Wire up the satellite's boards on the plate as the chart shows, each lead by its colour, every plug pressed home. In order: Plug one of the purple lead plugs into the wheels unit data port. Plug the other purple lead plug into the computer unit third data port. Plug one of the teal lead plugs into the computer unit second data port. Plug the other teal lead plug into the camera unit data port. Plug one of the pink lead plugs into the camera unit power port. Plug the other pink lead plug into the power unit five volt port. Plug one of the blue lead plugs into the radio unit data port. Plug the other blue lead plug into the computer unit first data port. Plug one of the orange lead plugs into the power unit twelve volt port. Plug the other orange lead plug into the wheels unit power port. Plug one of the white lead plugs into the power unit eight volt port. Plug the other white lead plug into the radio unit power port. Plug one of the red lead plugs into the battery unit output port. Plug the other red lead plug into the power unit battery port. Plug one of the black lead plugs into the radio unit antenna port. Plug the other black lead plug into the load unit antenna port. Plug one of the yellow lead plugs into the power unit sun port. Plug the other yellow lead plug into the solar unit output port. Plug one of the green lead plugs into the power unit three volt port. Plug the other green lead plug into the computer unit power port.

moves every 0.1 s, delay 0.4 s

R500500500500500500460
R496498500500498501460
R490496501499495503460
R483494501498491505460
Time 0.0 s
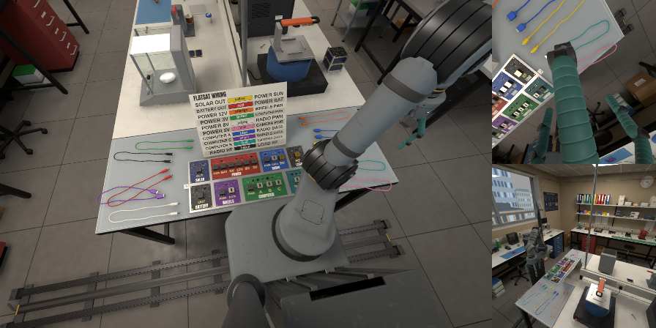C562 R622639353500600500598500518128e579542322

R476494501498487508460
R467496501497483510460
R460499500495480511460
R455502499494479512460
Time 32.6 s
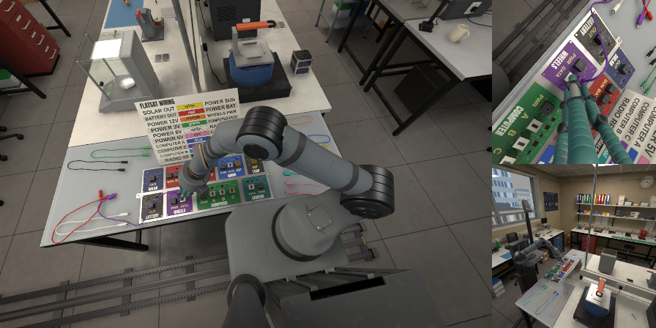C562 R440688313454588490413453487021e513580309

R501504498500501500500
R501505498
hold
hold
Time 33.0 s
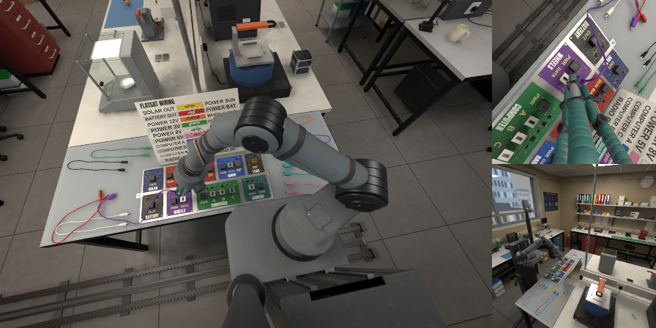C562 R439683314455589489412454486021e512576311

hold
hold
hold
hold
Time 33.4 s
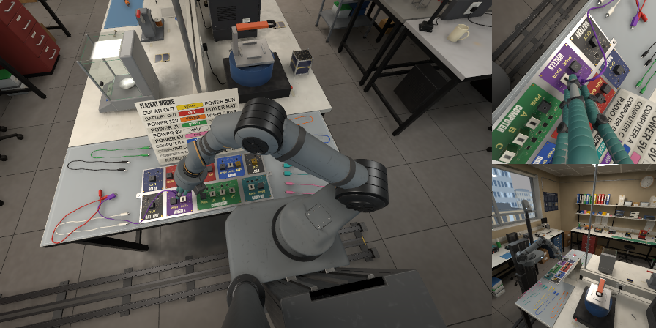C562 R439684313455589490412454487021e512577310

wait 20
R501509499499500503500
R501510499
hold
R501499500500501500500
R500500501
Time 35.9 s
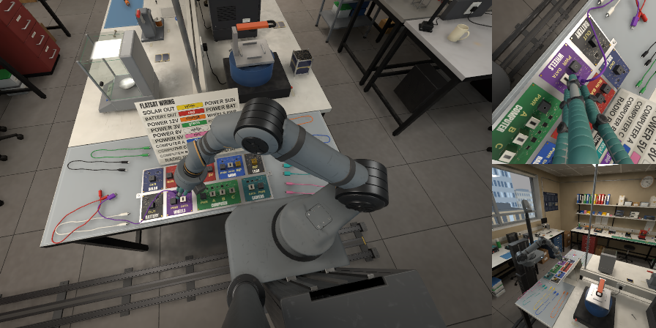C562 R439684313455589490412454487021e512577310

hold
hold
hold
R501497500
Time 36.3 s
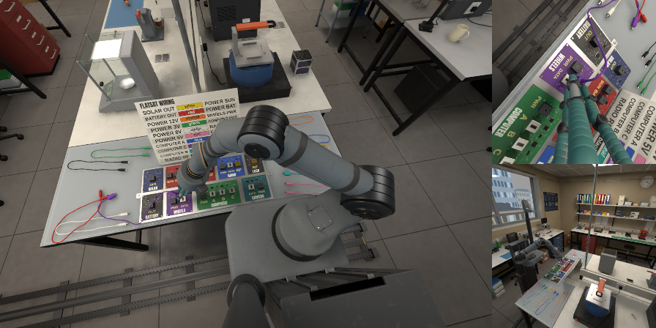C562 R439686313452587489413451488021e513580309

R502493500
R503496499
R501501500
R500504500
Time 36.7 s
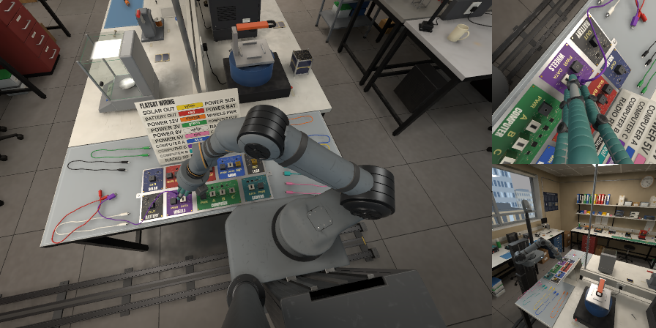C562 R439686313453587489413451488021e513580309

R499504500
R500504500
R501505500500500499500
R501505500
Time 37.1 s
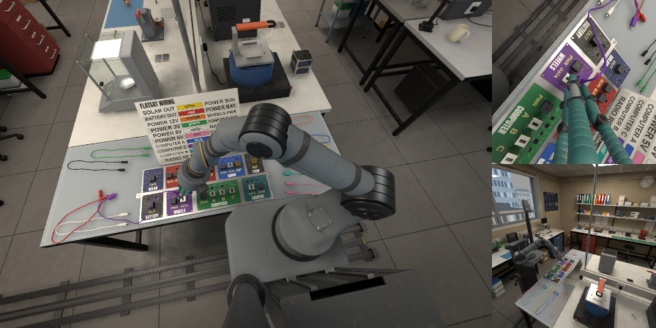C562 R440685313453587489413452488021e514579309

R500504501
R500504500
R501504500
hold
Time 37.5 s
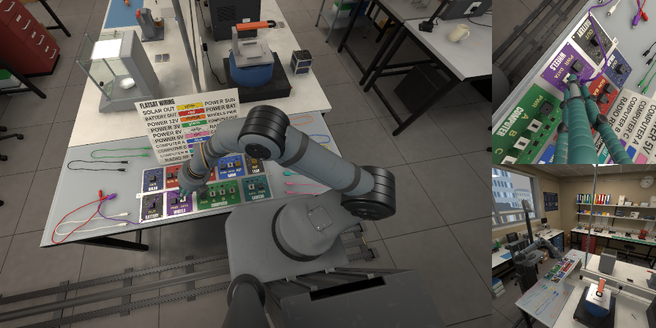C562 R440687313453588489413452488021e513580309

hold
hold
hold
hold
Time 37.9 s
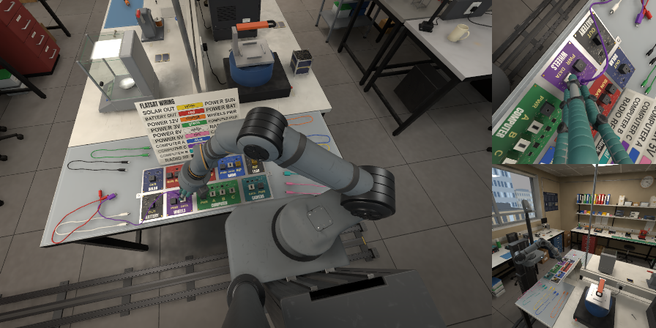C562 R440689313453588489413452488021e513581309

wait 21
R498496500
R496491501
R496489501
R496489501
R497490501
R496489501
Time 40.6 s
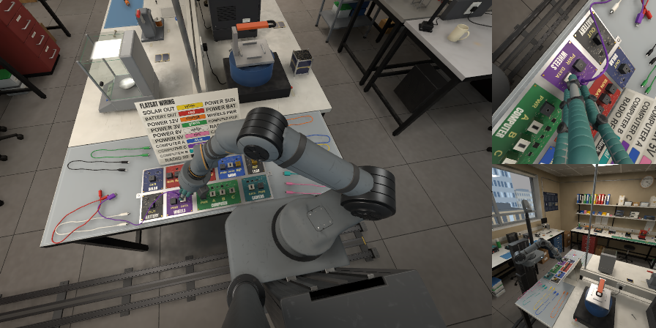C562 R440688313453588489413452488021e513581309

R496490501
R497491501
R500500499500500499500
R504508498
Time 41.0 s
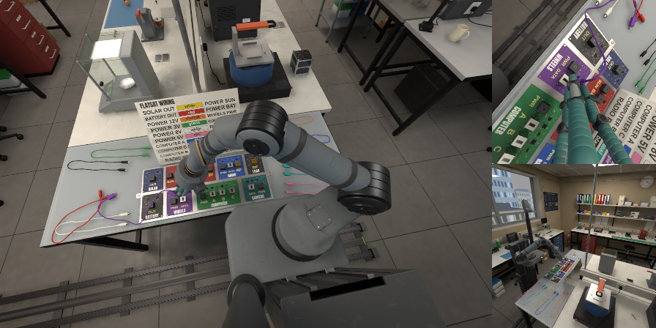C562 R438684313453588489413452488021e513577310

R503507498500501500500
R501502499
R500500500500500500500
hold
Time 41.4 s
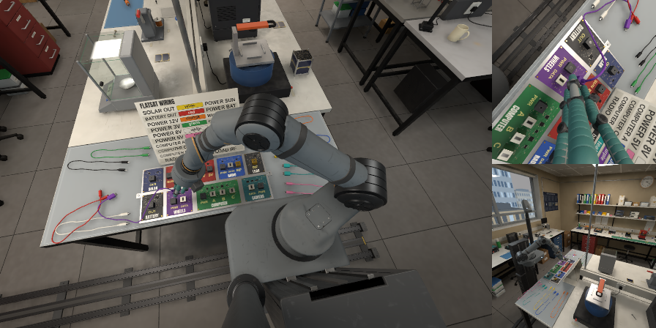C562 R437681314454588489413453488021e512575311

hold
hold
hold
hold
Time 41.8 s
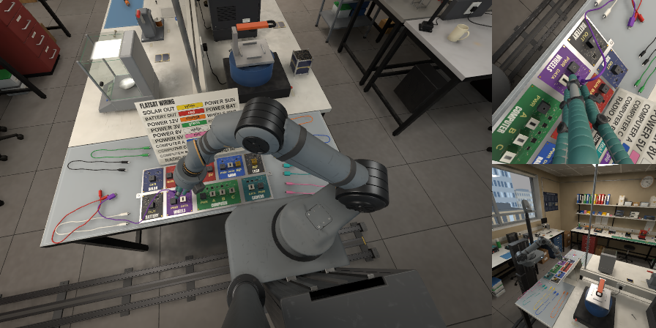C562 R438683313454588490412453489021e512576310

hold
hold
hold
hold
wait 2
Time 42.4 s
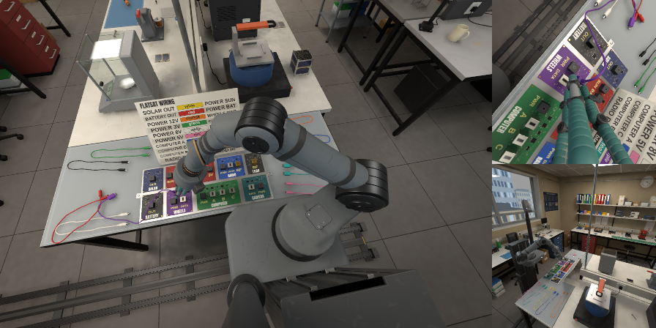C562 R438683313454588489412453489021e512576310

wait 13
R503510499500501502500
R503511499
R502505499
hold
R500501501500500500500
hold
hold
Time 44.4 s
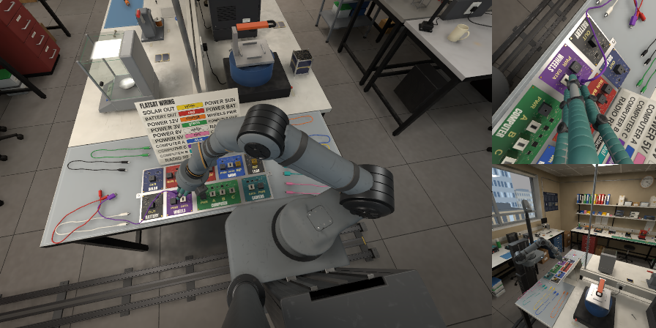C562 R439685313452587490413451489021e513579309

hold
R501496500
R502493500
R502496499
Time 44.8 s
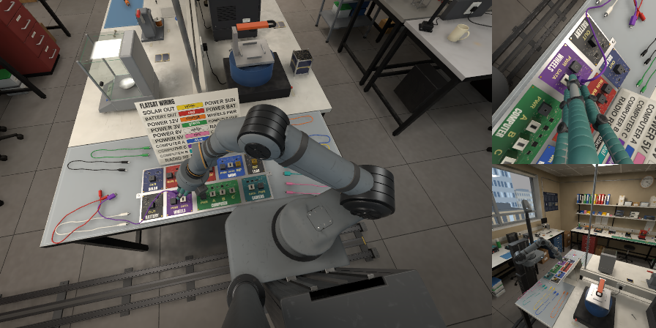C562 R439686313452587490413451489021e514579309

R501501500
R500504500
R500504500
R500504500
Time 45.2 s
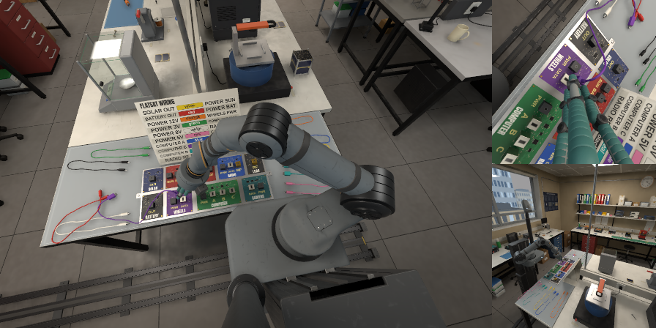C562 R439684313452587490413451489021e514578308

R500504500
R500505500500500499500
R500505500
R501505501
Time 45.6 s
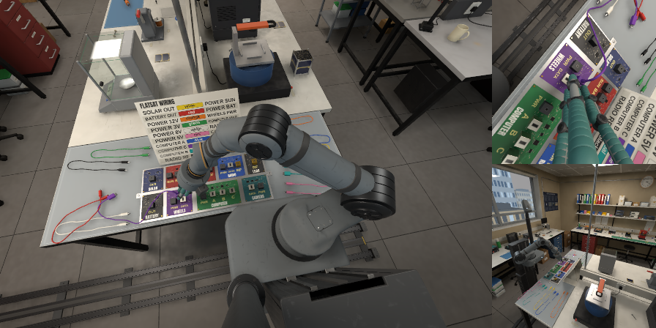C562 R440685313452587490413451489021e514579308

R501503500
hold
R500501500
hold
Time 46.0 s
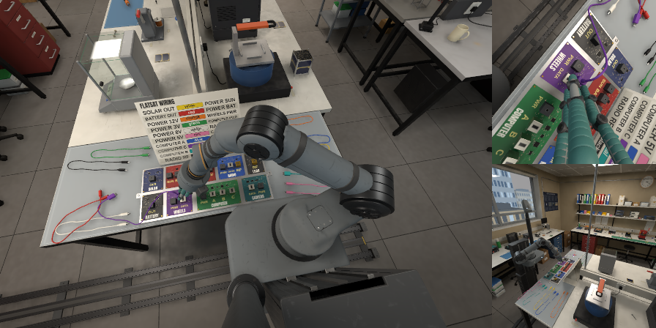C562 R440687313453588490413452489021e513580309

hold
hold
hold
hold
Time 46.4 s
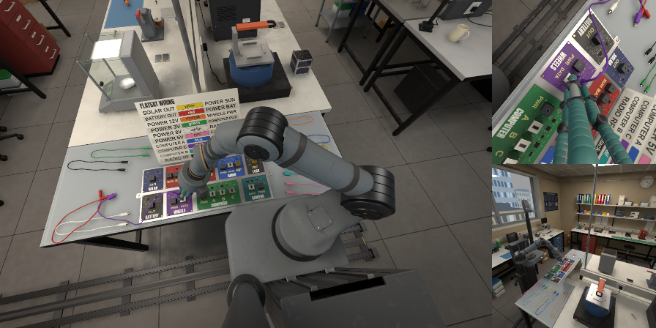C562 R440688313453588490413452489021e513581309

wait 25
R498500499
R497500499 B500498500
R496500500 B500496500
R496499500 B500495500
R494499499 B501494500
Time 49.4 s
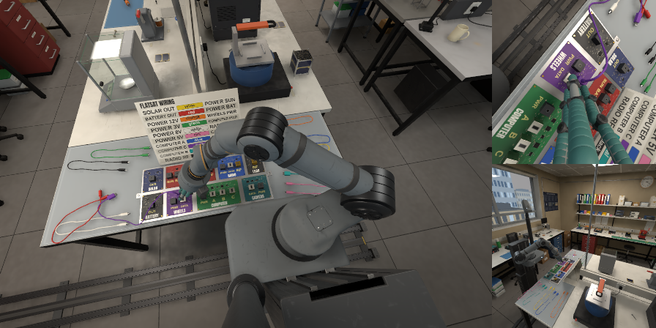C562 R440688313453588490413452489021e513581309

R492500498 B501492500
R491501499 B499491500
R491499498 B500491500
R490499497 B501490500
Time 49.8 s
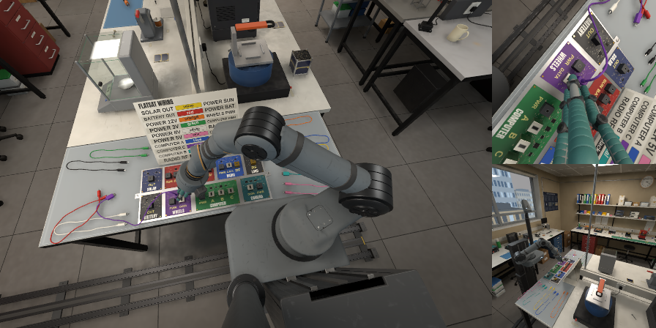C562 R438688312453588490413452489021e511581309

R488500499 B500488500
R488500499 B500487500
R488499497 B500487500
R486500497 B500486500
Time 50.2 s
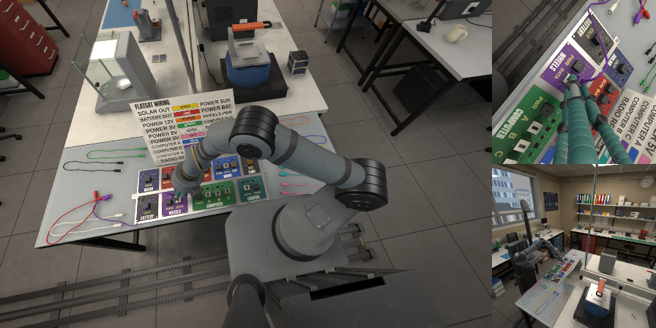C562 R434688312453588490413452489021e508581310

R484500497 B500485500
R484500498 B500485500
R485500498 B500485500
R484500497 B500484500
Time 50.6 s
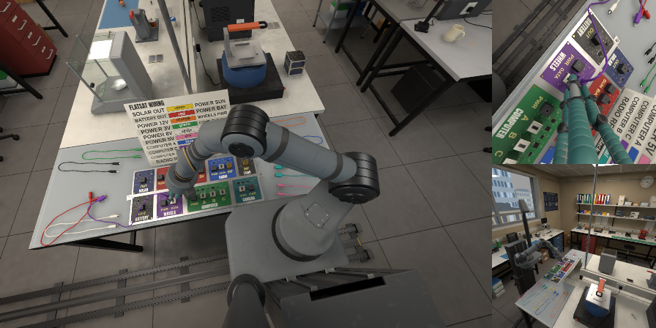C562 R429688311453588490413452489021e504582311

R483499497 B501483500
R483499497 B501483500
R483500498 B500483500
R483500496 B500483500
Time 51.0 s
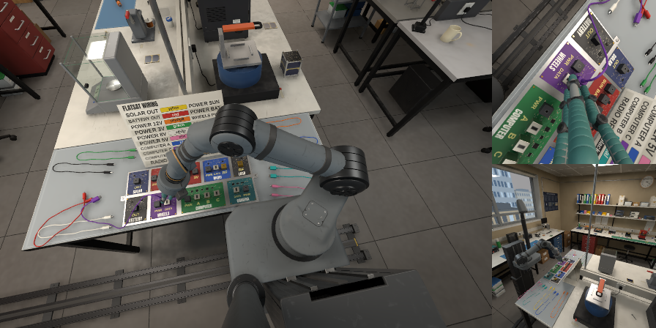C562 R422688309453588490413452490021e498582312

R483499496 B500483500
R484500497 B500483500
R484500498e482498501 B500484500
R484500497e482497500 B500484500
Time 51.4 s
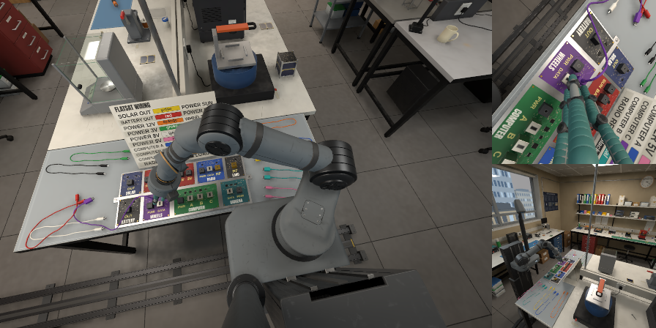C562 R414688308454588490413453489021e491583312

R484500497e484500499 B500484500
R485499497 B500484500
R486499497 B500485500
R486500498 B500486500
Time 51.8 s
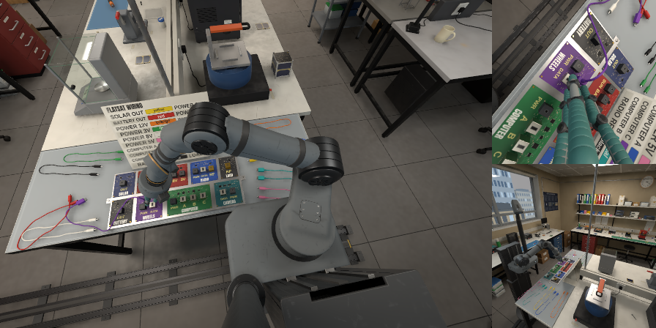C562 R407687307453588490413452490021e484581312

R486500498 B501487500
R487500498 B501488500
R489500498 B500489500
R490500497 B499489500
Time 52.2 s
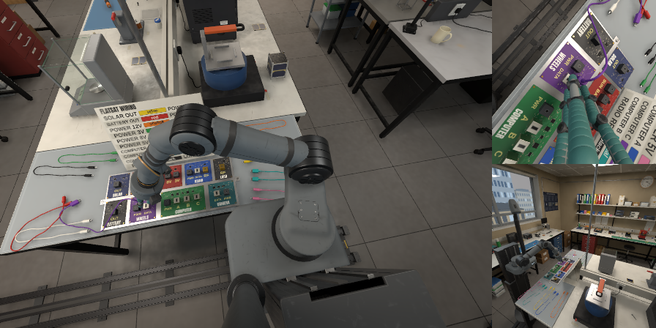C562 R401688305453588490413453490021e477582312

R491500498 B500490500
R492500499 B501491500
R492500500 B500493500
R493500499 B500494500
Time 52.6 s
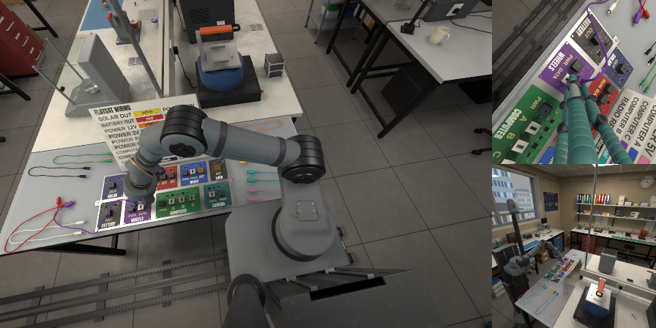C562 R396688304454588490413453489021e473583312

R495500498 B500495500
R497500499 B500496500
R498500500
hold
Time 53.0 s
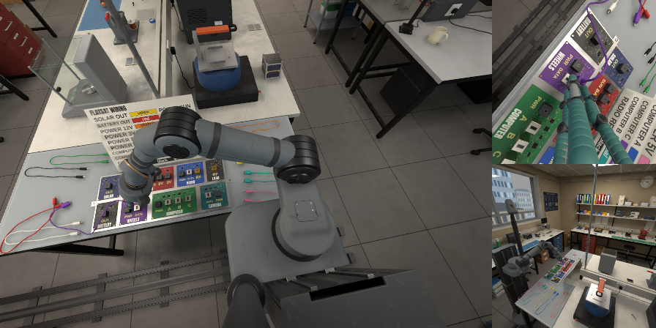C562 R392688303453588490413452490021e470584311

hold
hold
hold
hold
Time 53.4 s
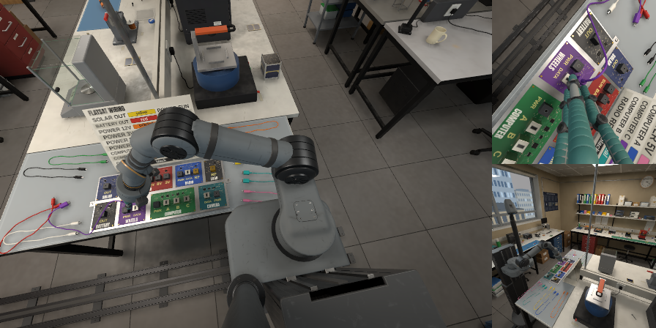C562 R391688303453588490413452489021e468584311

hold
hold
hold
hold
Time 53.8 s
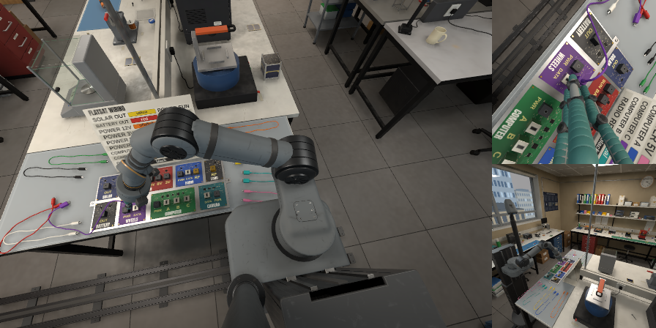C562 R391688303453588490413452489021e468584311

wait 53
R504507498500501505500
R507513497500503508500
R507510497500502507500
R503504498
R500504499
R499504500
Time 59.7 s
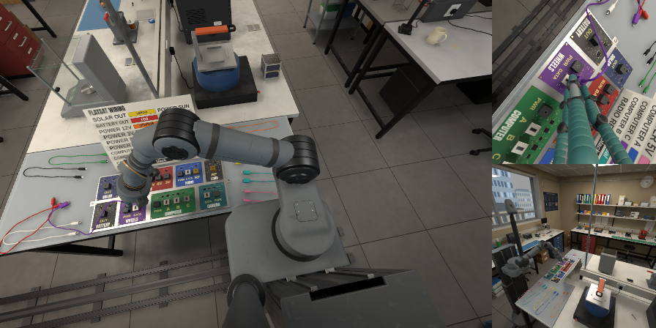C562 R392689303451587490414451490021e471585311

R499503500
hold
hold
hold
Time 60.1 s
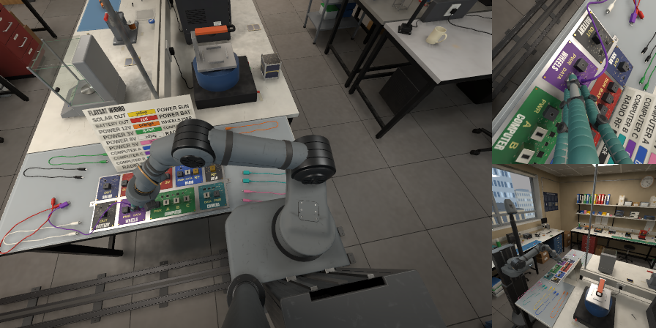C562 R393692303446584491417445492021e476591310

hold
R499504500
R500506500
R501507499
R501509499
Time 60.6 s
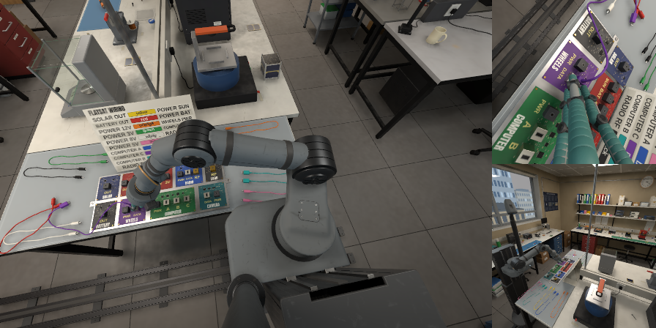C562 R393692303446584491417445492021e476592310

R502511499
R502513499
R502515499
R501514499
